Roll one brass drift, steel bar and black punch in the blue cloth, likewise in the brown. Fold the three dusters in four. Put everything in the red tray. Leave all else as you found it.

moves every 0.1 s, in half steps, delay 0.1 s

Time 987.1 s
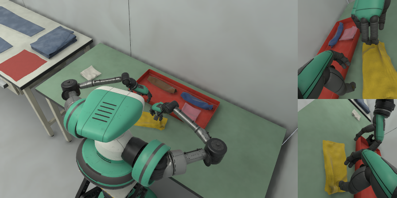C548 R517784469506600505431500572046t515516625i523577625m506578625r490540566l478539560e580729381 L496783502502600494401501487046t515484624i524423625m507423625r490460566l479461560e390739484

R473504510505470497500 L531504496509528499500
R471506511505470497500 L532506492507530498500
R471506511503470497500 L535506489507530498500
R471508511503472497500 L534508488506528500500
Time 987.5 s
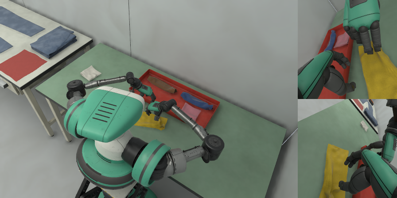C548 R511785471506599510417499556046t515516625i523577625m506578625r490540566l478539560e579730387 L503784502501600498400501508046t515484624i524423625m507423625r490460566l479461560e397742487

R473508510503476497500 L532508487506524500500
R478508509504480499500 L527508488504520499500
R480506508503482499500 L523506489504518499500
R485506506503486499500 L516506491504514499500
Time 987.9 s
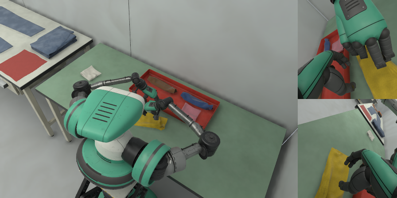C548 R506786474506599513409500540046t515516625i523577625m506578625r490540566l478539560e576732392 L509786499501600502403501526046t515484624i524423625m507423625r490460566l479461560e405744488

R488504504503490499500 L513504494503510499500
hold
R498500499500498500500 L503500499
hold
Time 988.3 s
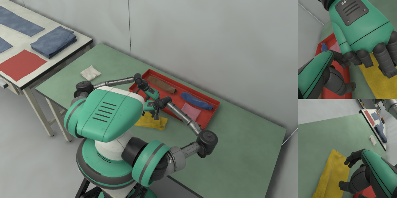C548 R504787475505599515406500533046t515516625i523577625m506578625r490540566l478539560e574733394 L512787498502600504406500533046t515484624i524423625m507423625r490460566l479461560e408745488

hold
hold
R500504500t500501500i500499500m500499500 L499502497t500499500i500501500m500501500
R499508497 L497508495499500502500e497494501
R499514496 L497514490497500501500
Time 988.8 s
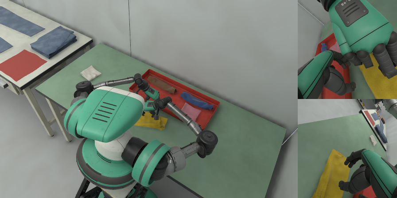C548 R504788475505599515406500533045t515517625i523577625m506577625r490540566l478539560e574733394 L512787498502600504406500533046t515483624i524423625m507423625r490460566l479461560e408745488

R502518494 L498516489
R503524492 L494522485497500501500
R503526492 L494526485496498501500
R501530492500498500500e499508497 L494530485495498503500
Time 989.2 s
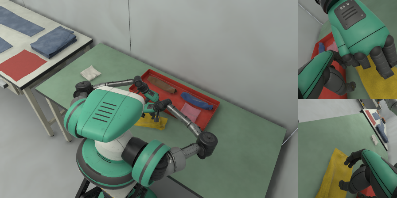C548 R504792473505599515406500533044t515517625i523576625m506577625r490540566l478539560e574735393 L511791495501600502406500533045t515483624i524423625m507424625r490460566l479461560e407745488

R500532494e499506497 L496530488495498503500
R502532494 L498532489
R501532496 L497532490496500501500
R501532496 L498532493496500501500
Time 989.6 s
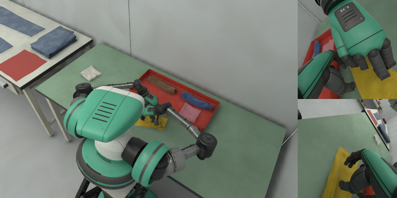C548 R504798472505599515405500532044t515517625i523576625m506577625r490540566l478539560e574737393 L510798493499600499405500532045t515483624i524423625m507424625r490460566l479461560e407748487

R501532498500498500500 L499532497496498501500
R500530500 L501532498
R500530500 L500530500
R500526500 L500526500
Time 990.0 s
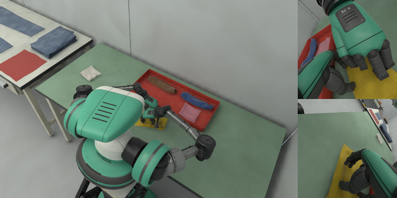C548 R504805472505599514405500531044t515517625i523576625m506577625r490540566l478539560e573740392 L510805492499600496405500531045t515483624i524423625m507424625r490460566l479461560e407750486

R500522500 L500522500
R498516499 L500518500
R500512500 L500514500
R501508498
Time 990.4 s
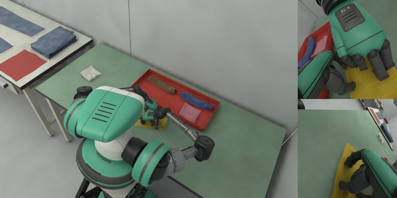C548 R504809472505599515405500531044t515517625i523576625m506577625r490540566l478539560e572742393 L510809492499600496405500531044t515483624i524423625m507424625r490460566l479461560e408752485

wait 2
Ri501501501 Lt501500500
hold
Rt501501500
Rt501503500i501498500m500497500 Lt500498500i500503500m499502500
Rt501505500i501495500m500495500 Lt500496500i500505500m500504500
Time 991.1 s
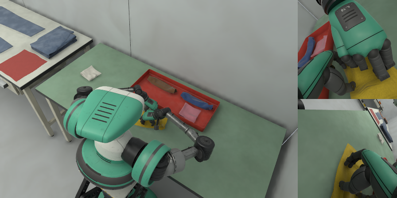C548 R504809472504599515405499531044t514517625i523575625m506576625r490540566l478539560e572742392 L510809492499600497405500531044t515483624i524424625m507424625r490460566l479461560e408752485

Rt501505500m500495500 Li500505500m500504500
Rt501505500i500495500m500495500 Lt500496500i500505500m500504500
Rt500505500i500495500m500495500 Li500505500m500504500
Rt500505500i500495500m500495500 Lt500497500i500505500m500504500
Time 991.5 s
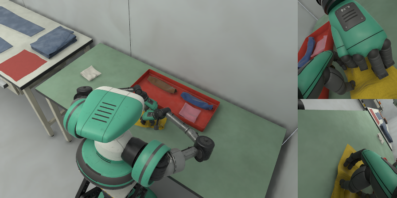C548 R504809472504599515405499531033t515522625i524571625m506570625r490540566l478539560e572742392 L510809492499600497405500531036t515480624i524430625m506429625r490460566l479461560e408752485

Rt501505500i500495500m500495500 Lt500496500i500505500m500504500
Rt501505500i500495500m500495500 Li500505500m500504500
Rt501505500i500495500m500495500 Lt500496500i500505500m500504500
Rt501505500i500495500m500495500 Lt500496500i500505500m500504500
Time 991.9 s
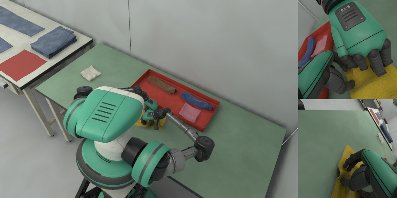C548 R504809472504599515405499531022t514527625i523565625m506563625r490540566l478539560e572742392 L510809492499600497405500531028t515478624i524436626m506434625r490460566l479461560e408752485

Rt501505500i500495500m500495500 Lt500495500i500506500m500504500
Rt500505500i500495500m500495500 Lt500495500i500506500m500504501
Rt500505500i500495500m500495500 Lt500495500i500506500m500504501
Rt500506500i500495500m500495500 Lt500495500i500507499m500505500
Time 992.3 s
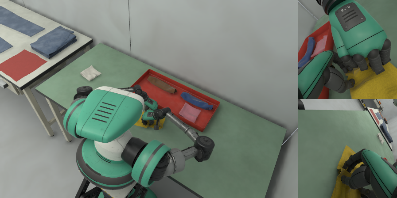C548 R504809472504599515405499531011t514532625i523559625m506557626r490540566l478539560e572742392 L510809492499600497405500531020t516475624i524442626m506439625r490460566l479461560e408752485

Rt501506500i501498500m500494500 Lt499494500i499507500m500506500
Rt501507499i500500499m500494499 Lt499494500i499506500m500506500
Rt501509499m500493499 Lt499494500i500507499m500505500
Rt502510497i499496499m500495497 Lt499494500m500506500
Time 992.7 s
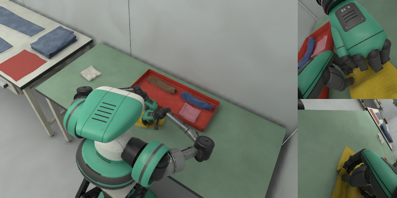C548 R504808472504599515405499531006t514535625i524558625m507553627r490540566l478539560e572742392 L510808492499600497405500531009t516470625i524449626m507445626r490460566l479461560e408752485

Rt503525490i498488496m499488493r500500498l501500498 Lt499498499m500506499
Rt506537481i497481493m497481488r500500497 Lt500496499i499502499
Rt507541478i496480492m497479488r500500497l501501497 Lt501481494i497507497m499508495r500500499l500499499
Ri496482492r500500497 Lt503466487i495513494m498514491r500500497l500500497
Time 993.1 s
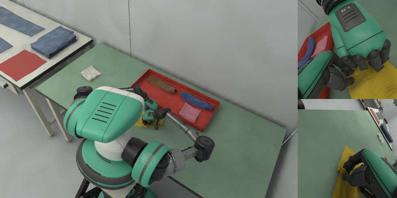C548 R504808472505599515405500531001t514537625i524554625m508553626r490540564l479539558e572742392 L510808492499600497405500531005t516471625i524454624m507449626r490460566l479461560e408752485

Ri494485493m497479487r500500497l501500498 Lt505457479i493517491m497518488l501500497
Rt507540478m497478486r500500497l500500498 Lm498516490r500500497l501500497
Rr500500497l500500498 Lr500500497l501499497
Rl500500498 Lm498516490r500500497
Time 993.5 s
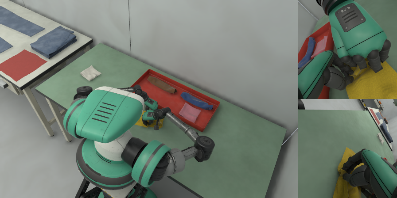C548 R504808472505599515405500531000t513539624i524551624m507554627r490540560l479540555e572742392 L510808492499600497405500531000t515467624i523454624m506451624r490460562l479461556e408752485

Ri495485492r500501497l500501498 Lm498517490r500500497l500500498
Rl500501498 Lt505459480r500500497l500500498
Ri494486493l500501498 Ll500500498
Ri493489495r499501499 Lr499499498l500499498
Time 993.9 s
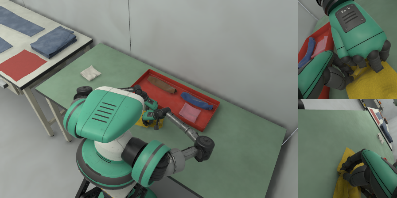C548 R504808472505599515405500531000t513540624i527549623m507554627r490541557l479541552e572742392 L510808492500600497405501531000t516467624i524454624m506451624r491460558l479460553e408752485

Rl500501499 Lt505459479
Ri493488494r500501499 Lr500499499l500499499
Ri495487493r500501499 Lr500498499l500499499
hold
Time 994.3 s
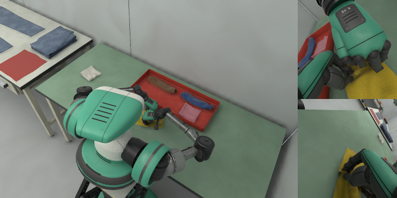C548 R504808472505599515405500531000t510540624i520551624m507554627r490542556l478542551e572742392 L510808492500600497405501531000t516467625i524454624m506451625r490459557l479459551e408752485

Ri500485492
Rr500501500 Lr500499499
hold
Ri497486493
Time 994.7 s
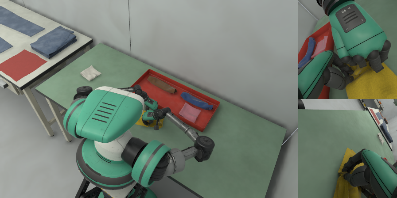C548 R504809472505599515405500531000t510540624i522550623m507554627r490543556l478542551e572742392 L510808492500600497405501531000t516467625i524453624m506451625r490457556l478459551e408752485

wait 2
R503502499 L497504501
R503498499 L497498501
R502490501 L497490501m498518489
R500480500 L499482502
R500470500 L499472502
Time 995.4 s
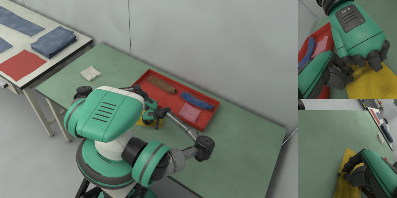C548 R504808472505599515405500531000t510540624i522550623m507554627r490543556l478542551e572742392 L510807492499600496405500531000t516466625i524453625m506452625r490457556l478459551e407752485

R499464497 L500464500
R501462498e506480502 L498462499
R500462500e508476503 L498462499
R500464500 L498464499
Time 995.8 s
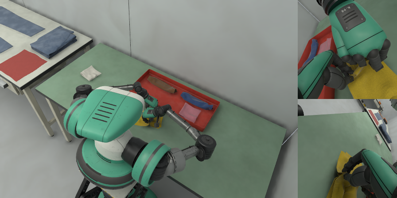C548 R504801472505599515405500531000t510540624i522550623m507554627r490543556l478542551e573739392 L510801492499600497405500531000t516466624i524453625m506452625r490457556l478459551e407750486

R500464500 L501462498
R501462498 L500462500
R499462497 L500464500
R498462499 L500464500e502482507
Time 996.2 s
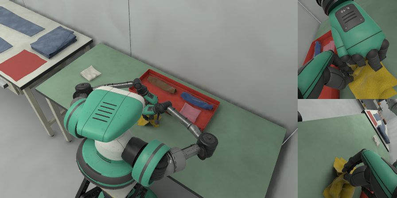C548 R504794472505599515405500531000t510540624i522550623m507554627r490543556l478542551e575735392 L510793492499600496405500531000t516466624i524453625m506452625r490457556l478459551e406747487

R500464500 L500464500499502502500
R500464500 L498464499
R500464500 L500464500
R498462499 L500462500
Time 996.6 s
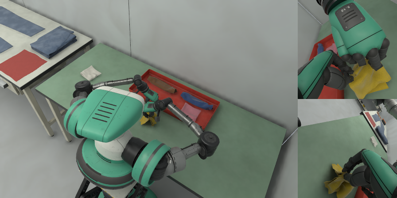C548 R504786472505599515405500532000t510540624i522550623m507554627r490543556l478542551e575732392 L510786492499600496405500532000t516466624i524453625m506452625r490457556l478459551e407744488

R498462499 L501462498
R500464500 L499462497
R500464500 L498464499
R501464498e502478501 L500464500
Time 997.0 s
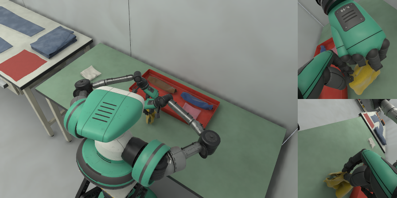C548 R504779472505599515405500532000t510540624i522550623m507554627r490543556l478542551e576729393 L510778492499600496405500532000t516466624i524453625m506452625r490457556l478459551e407742489

R498462499 L500464500
R500468500 L500466500
R498474499 L500472500
R501480498 L500480500
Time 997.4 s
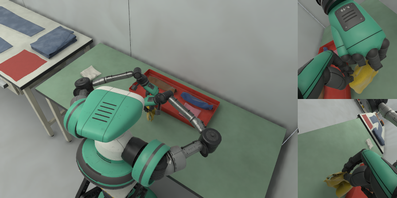C548 R504771472505599515405500532000t510540624i522550623m507554627r490543556l478542551e576726393 L510771492499600496405500531000t516466624i524453625m506452625r490457556l478459551e408739490

R500484500 L500486500
hold
hold
hold
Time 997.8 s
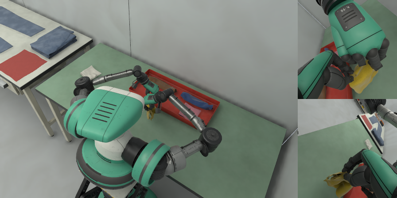C548 R504768472505599514405500532000t510540624i522550623m507554627r490543556l478542551e576724393 L510768492499600496405500531000t516466624i524453625m506452625r490457556l478459551e408739490

hold
hold
hold
hold
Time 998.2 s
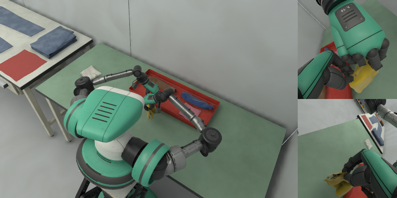C548 R504768472505599514405500532000t510540624i522550623m507554627r490543556l478542551e576724393 L510768492499600496405500531000t516466624i524453625m506452625r490457556l478459551e408739490

hold
hold
hold
hold
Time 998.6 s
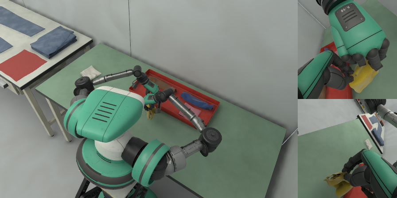C548 R504768472505599514405500532000t510540624i522550623m507554627r490543556l478542551e576724393 L510768492499600496405500531000t516466624i524453625m506452625r490457556l478459551e408739490

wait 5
R500498500 L500498500
Re502500501 Le499500504
R499496497e503506503 L498496499e498506506
R499498497e505514504 Le499514508
Re506516506 L500496500e503520510
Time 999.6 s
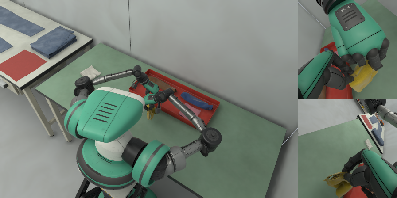C548 R504768472505599515405500532000t510540624i522550623m507554627r490543556l478542551e576725393 L510768492499600496405500531000t516466624i524453625m506452625r490457556l478459551e408739491

Re508520509 Le504524512
Re508524509 Le506528513
Re509526511 Le506530515
Re508528513 Le509532516
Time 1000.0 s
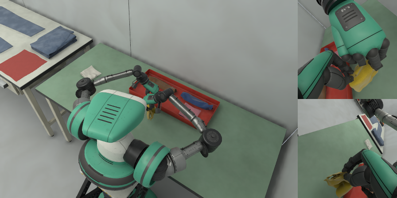C548 R504768472505599514405500532000t510540624i522550623m507554627r490543556l478542551e578729395 L510768492499600496405500531000t516466624i524453625m506452625r490457556l478459551e409744493

Re510532514 Le509536516
Re508530515 L500496500e511534516
Re508530515 Le511534516
R499498497e508530515 L499498497e513532517
